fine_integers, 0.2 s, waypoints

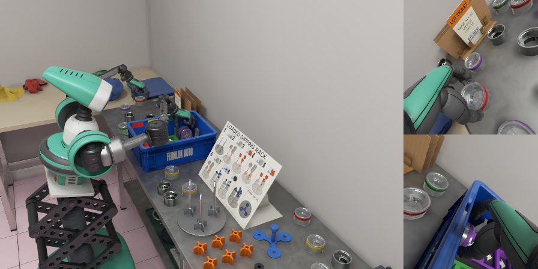R 638 130 79, 10 -1 -100, 100 0 10, 68, tips 15 5 124, 24 88 125, 6 88 125, -10 40 66, -21 39 59. L 528 609 81, 0 1 -100, -94 33 0, 60, tips 16 -10 125, 24 -83 126, 6 -85 126, -10 -40 60, -21 -40 55. Base. Camera -84 -1572 1059, 38 79 -49, 90 -43 1
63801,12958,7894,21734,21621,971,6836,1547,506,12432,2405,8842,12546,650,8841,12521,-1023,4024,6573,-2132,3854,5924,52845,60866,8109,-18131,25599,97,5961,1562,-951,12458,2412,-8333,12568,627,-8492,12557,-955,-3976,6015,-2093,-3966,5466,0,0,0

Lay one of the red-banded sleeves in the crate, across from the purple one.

63736,12923,8802,21734,21624,971,7372,1547,322,12430,2402,9151,12543,648,9154,12521,-1028,4023,6593,-2098,3858,5945,54950,59647,13830,-18163,25693,231,4496,1647,-2961,12249,2298,-7217,12521,628,-7565,12418,-961,-3983,5883,-2075,-3984,5338,4,1,1
